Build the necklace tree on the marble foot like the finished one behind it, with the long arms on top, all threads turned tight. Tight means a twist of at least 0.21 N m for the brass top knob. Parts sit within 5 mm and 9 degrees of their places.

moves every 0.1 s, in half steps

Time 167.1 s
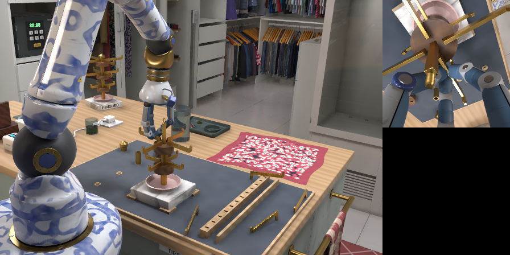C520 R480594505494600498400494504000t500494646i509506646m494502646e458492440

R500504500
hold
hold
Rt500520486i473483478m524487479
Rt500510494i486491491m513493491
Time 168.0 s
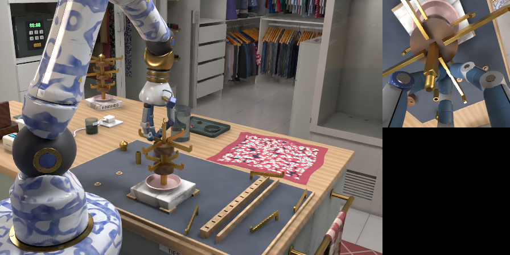C520 R480595505494600498400494504004t500491646i511508648m492503647e459492440

Rt500497499i502501499m498502499
Rt500491500i507504499m492505500
Rt500488501i510505499m490507500
Ri506503500
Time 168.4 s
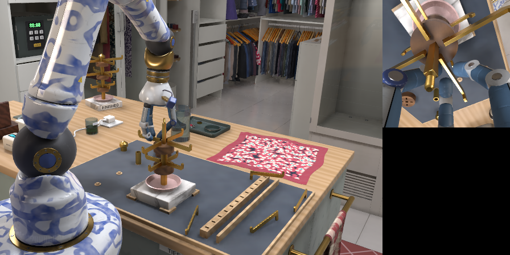C520 R480595505494600498400494504019t500483646i516510646m486507646e459492440

Ri502500501m495503501
hold
Ri499499500
hold
hold
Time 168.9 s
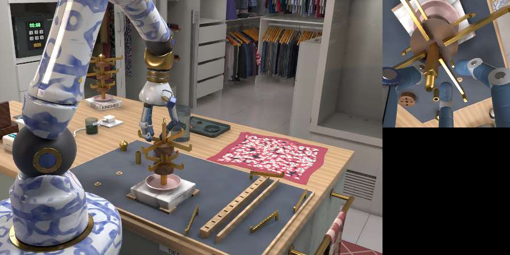C520 R480595505494600498400494504027t500478647i518511647m481510647e459492440

R498484499
R495464503
R496464526501496498500
R500478561501490498500
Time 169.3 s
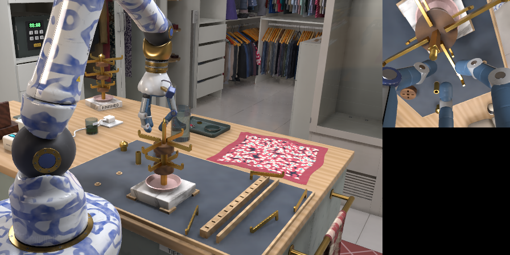C520 R480589509495600498400495501027t500478647i518511647m481510647e457492440

R500502590502484499500
R496526603502482499500
R483546604503480497500
R471560596503480497500
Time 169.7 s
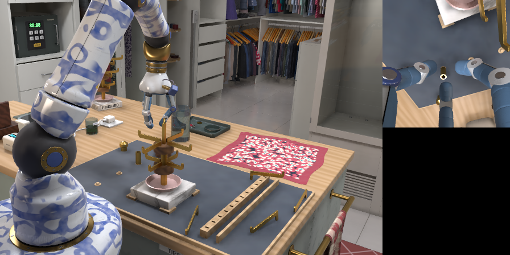C520 R478595531497600498401496487027t500478647i518511647m481510647e469501455

R458570583503480497500
R449578570504480495500
R448576559506482495500
R451570550505484497500
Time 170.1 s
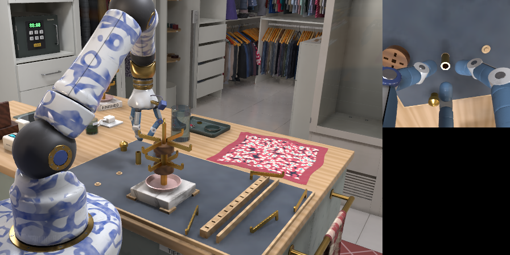C520 R468612546499600499404499473027t500478647i518511647m481510647e471512471

R464558535502488499500
R481544519
R494526506
hold
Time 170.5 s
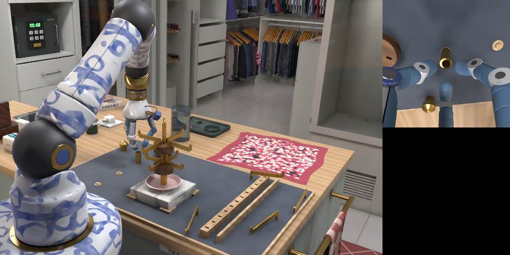C520 R464620549500600500405500469027t500478647i518511647m481510647e471518479

hold
hold
hold
R502514499
R505526497
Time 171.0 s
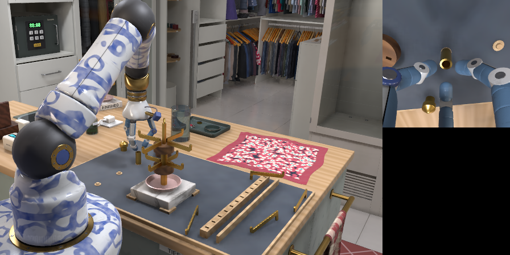C520 R464621549500600500405500469027t500478647i518511647m481510647e471518479

R504530499
R501528498
R501516498
R500504500
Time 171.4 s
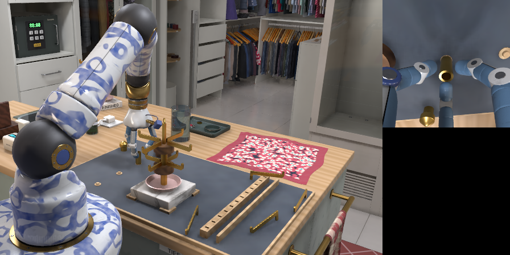C520 R465627549500600500405500469027t500478647i518511647m481510647e472521480

hold
hold
Rt500503500i498499500m503499500
Rt500505500i496498500m505497500
hold
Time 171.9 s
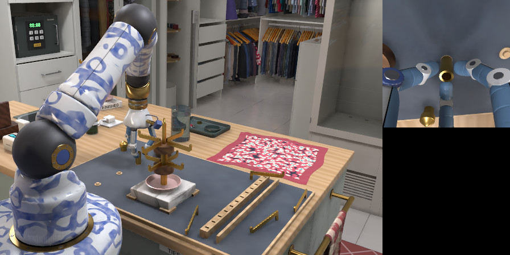C520 R465627549500600500405500469021t500482647i516509647m484509647e472521480

Rt500505500i496497500m505497500
Rt500505500i496497500m505497500
Rt500505500i496497500m505497500
Rt500502499i497498498m504498498
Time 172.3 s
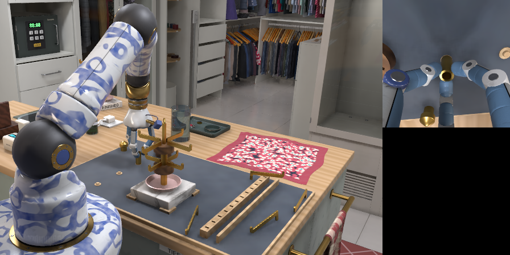C520 R465626549500600500405500469014t500485647i514508648m487507648e472521480

Rt500505497i493496496m508496495
Rt500508495i489494493m511493492
Ri488494493m511493493
hold
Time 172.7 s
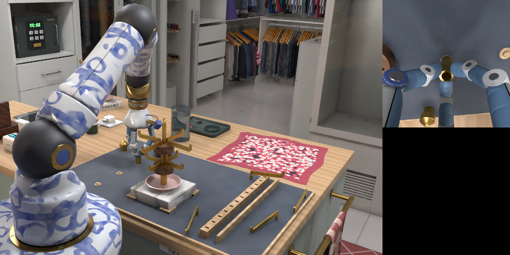C520 R465627549500600500405500469013t500485646i513507646m488507646e472521480

Ri489495494
Rt500508496
hold
hold
R501474498
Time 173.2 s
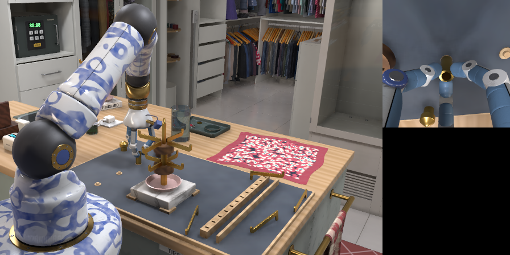C520 R465627549500600500405500469013t500486646i513507646m488506646e472521480

R502448492
R512426474
R523412453500498500500
R530406436
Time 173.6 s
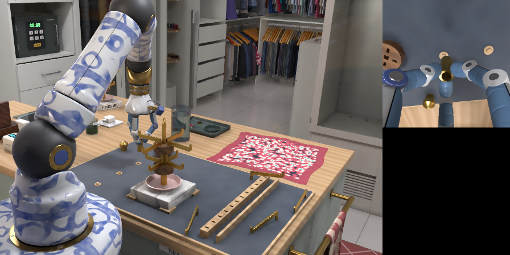C520 R467612544500600501405500469013t500486646i513507646m488506646e471511471

R533408426
R535408425
R535406425
R534408423498498499500
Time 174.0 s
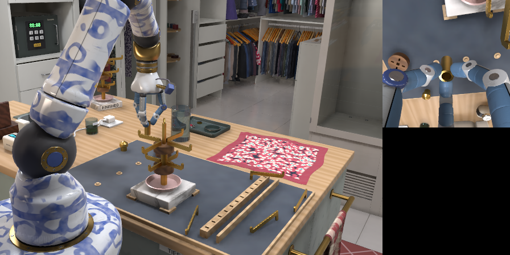C520 R475591528500600501405500469013t500486646i513507646m488506646e466498452

R534410423
R537410421
R537416421
R537434421
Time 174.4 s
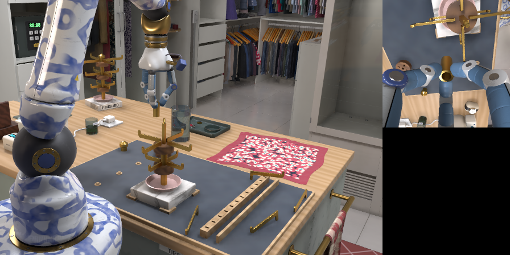C520 R482572510500600501405500468013t500486646i513507646m488506646e452490436

R535456425
R527488447
R515514473
R505516491
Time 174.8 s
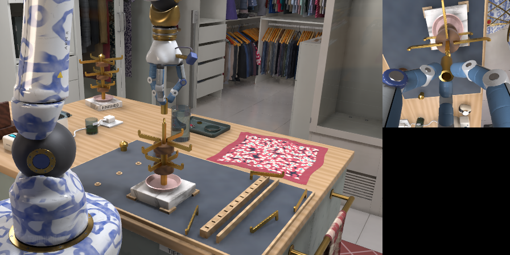C520 R487568499499600501405500468013t500486646i513507646m488506646e444489432

R501506496498500499500
hold
hold
hold
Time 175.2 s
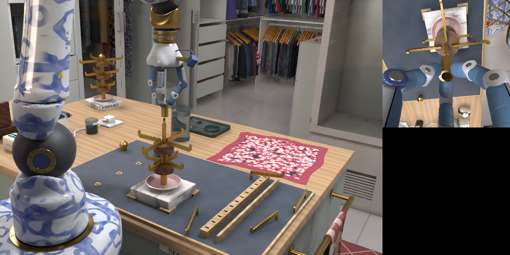C520 R488569499500600500405500468013t500486646i513507646m488506646e444489432

R498502499501500498500
R498504501
R498506501
R500508500
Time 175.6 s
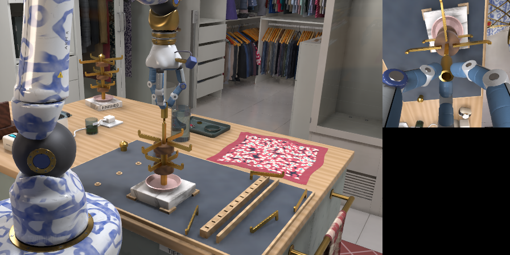C520 R487570499501600501405501468013t500486646i513507646m488506646e444488432

R500508500
R500508500
R500510500
R500510500
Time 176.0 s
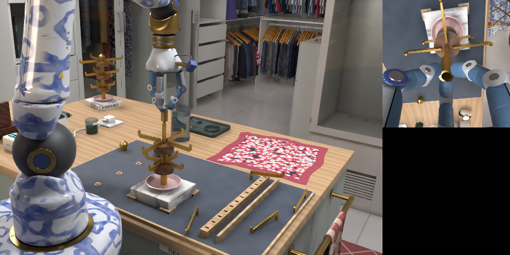C520 R487573499501600501405501468013t500486646i513507646m488506646e445489432

R500508500
R500508500
R500508500
R500508500
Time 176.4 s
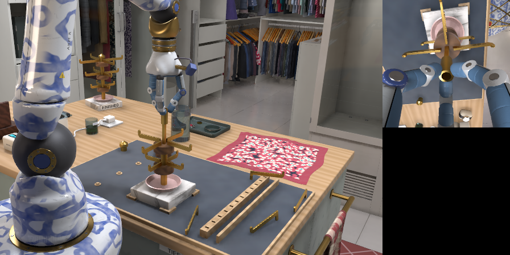C520 R487574499501600501405501468013t500486646i513507646m488506646e445489432

R500510500
R501508498
R501504498
hold
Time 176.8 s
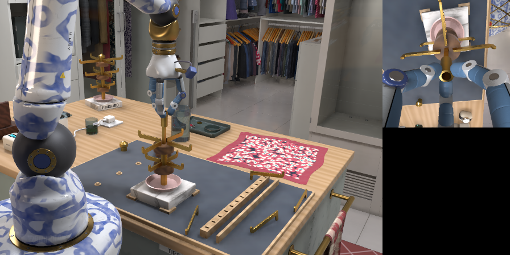C520 R487576499500600501405501468013t500486646i513507646m488506646e446489432

hold
R500514500
R500532500502500501500
R500542500
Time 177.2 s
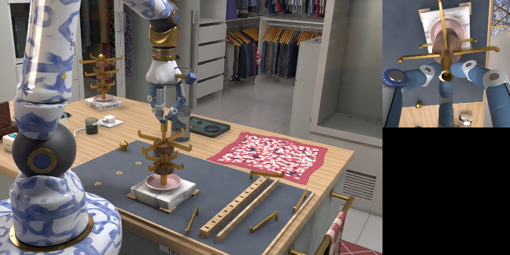C520 R487581499500600501405501468013t500486646i513507646m488506646e447489433

R500544500
R500538500
R500526500i490495495m510494495
R500514500
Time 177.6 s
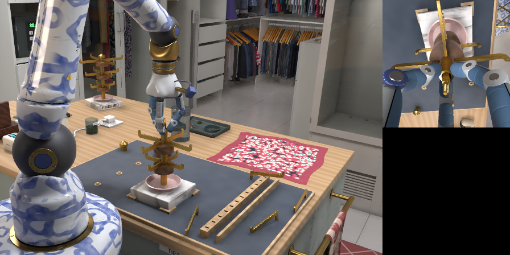C520 R487588499500600501405501468013t500486646i513507646m488507647e451490434

hold
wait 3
Rt500506497i493496496m508495496
Rt500502499i497499499m503498499
R500498500t500499500i501500500m499500500
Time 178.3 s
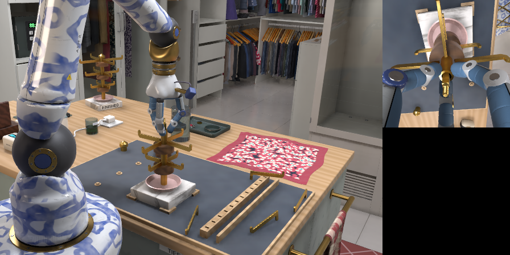C520 R487588499500600501405501468014t500485646i513508646m487507647e451490434

Rt500499500i501501500m499501500
Rt500498500i501501500m498501500
Rt500498500i502501500
Rt500494500i505503500m494503500
Rt500489500i510505500m490506499
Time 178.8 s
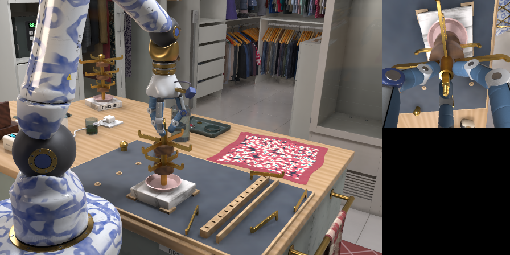C520 R487588499500600501405501468021t500481646i516509646m485508647e451490434

Rt500485500i513508500m486508499
Rt500483500i516509500m484510500
Rt500486500i513507500m487508500
Rt500492500i508505500
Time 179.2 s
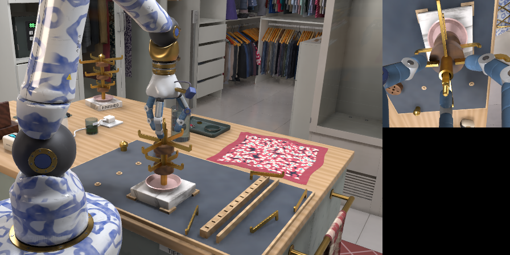C520 R487588499500600501405501468058t500462646i532518647m468518647e451490434

hold
Ri501501500
hold
hold
R500496500
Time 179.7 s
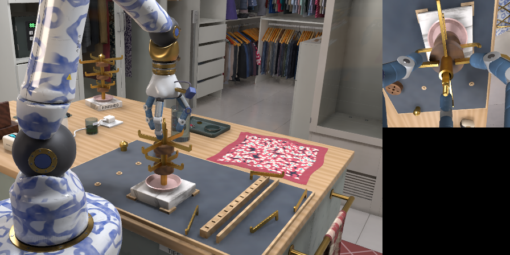C520 R487588499500600501405501468066t500459646i535520647m464520646e451490434

R500476500
R500454500
R498434508
R497426522
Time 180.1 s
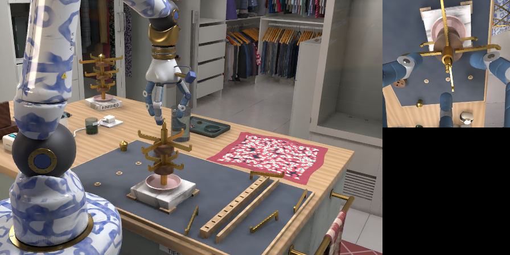C520 R487577500501600502405501468066t500459646i535520647m464520646e447489433

R497456558500502500500
R495496591499504502500
R496534603499504502500
R495558597500504500500e587542571
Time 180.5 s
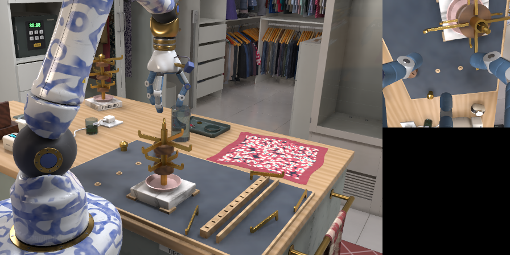C520 R486578519500600500404500470066t500459646i535520647m464520646e460493441

R493572590500504500500
R495578586502504501500
R495580586502504499500
R495578586502504499500
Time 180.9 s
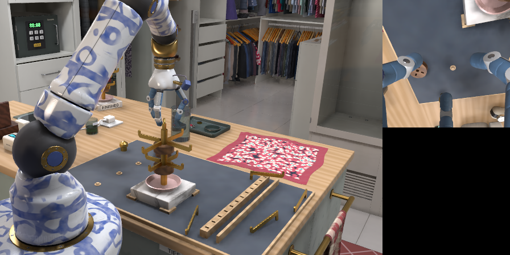C520 R485595538500600500404500473066t500459646i535520647m464520646e474505459

R493578586502504501500
R495578586502504501500
R495578586502504499500
R496578582502504499500
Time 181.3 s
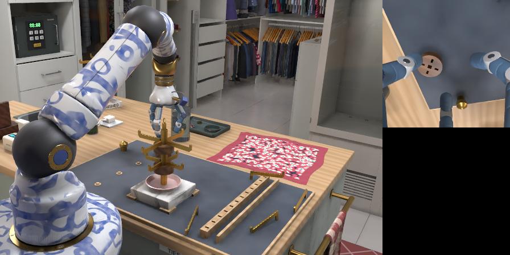C520 R484611557500600499403500476066t500459646i535520647m464520646e477521478

R496572576502504499500
R495562563502504499500
R497550539
R499536518
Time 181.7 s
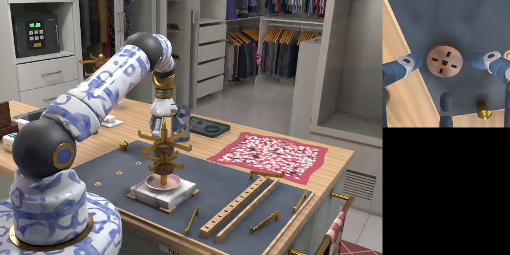C520 R483624568500600500402500478066t500459646i535520647m464520646e475537490

R500520506
hold
hold
hold
hold
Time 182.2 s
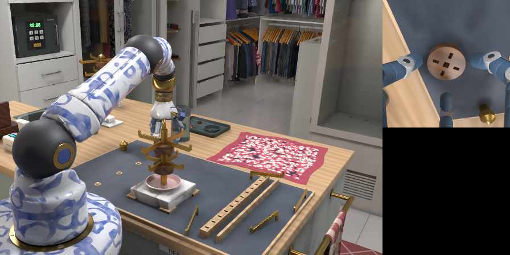C520 R483625568500600500402500478066t500459646i535520647m464520646e475539491

R501512498
R502526499
R502532499
R500528500
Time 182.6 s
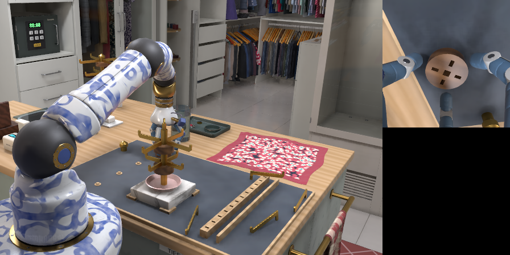C520 R484631568500600500402500478066t500459646i535520647m464520646e475541492

R500514500
R500504500
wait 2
Rt500503500i498499500m502499500
Rt500505500i496498500m504498500
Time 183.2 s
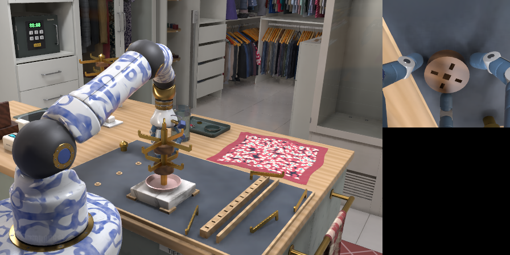C520 R484632568500600500402500478064t500461646i535520647m465520646e475542492

hold
Rt500505500i496497500m504498500
Rt500505500i496497500m504498500
Rt500505500i496497500m504498500
Rt500501500i499500500m501500500
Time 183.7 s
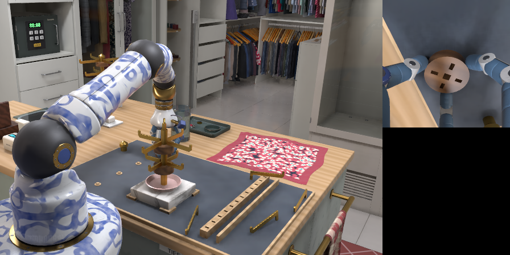C520 R484632568500600500402500478053t500467647i530517647m469518647e475542492

Rt500503499i495497499m504497499
Rt500507498i491495497m509494497
Rt500509497i488493496m512493496
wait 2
R501474498
R500448492500504500500
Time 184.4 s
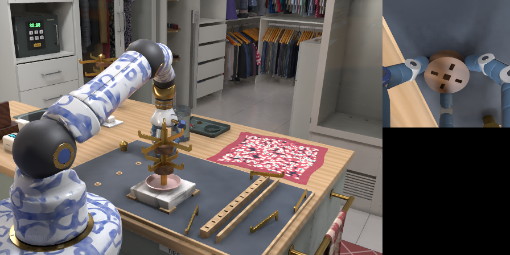C520 R484630568500600500402500478051t500468646i529517646m470517646e475540492

R501430469500514500500
R502420444499522502500
R504416424499530502500
R504416413498534499500
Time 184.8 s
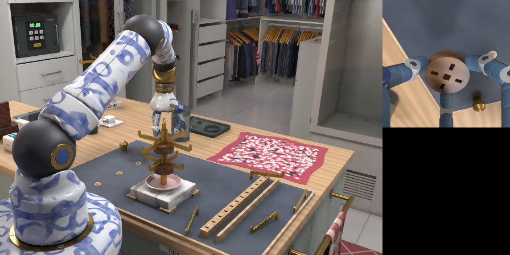C520 R484614557500600501400500494051t500468646i529517646m470517646e476524481

R505418409498536499500
R505418409498538501500
R505418408498538501500
R505420408498536501500
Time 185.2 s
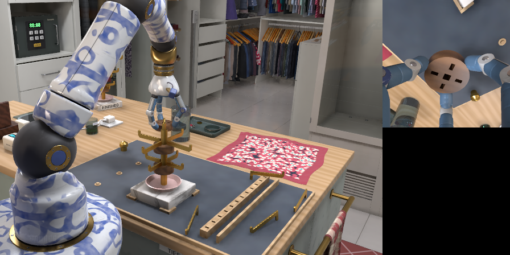C520 R485596538501600501402501522051t500468646i529517646m470517646e470505462

R505420409498536501500
R505420409498538501500
R505422408498538501500
R505428403498536501500
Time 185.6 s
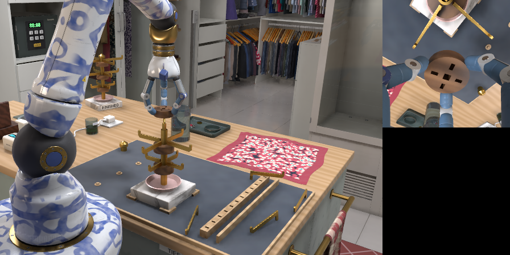C520 R486579517501600501412501548051t500468646i529517646m470517646e458493444

R506448406498534501500
R505472414499530502500
R503500442498520501500
R503518470498510499500
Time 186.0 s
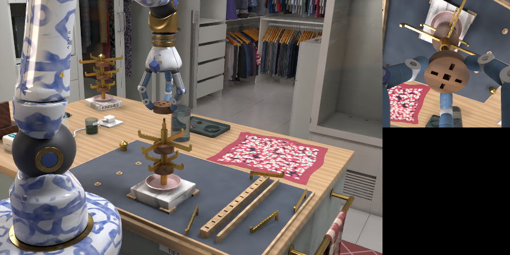C520 R487572500501600501425500566051t500468646i529517646m470517646e445488433

R503516490
hold
hold
hold
R501500498
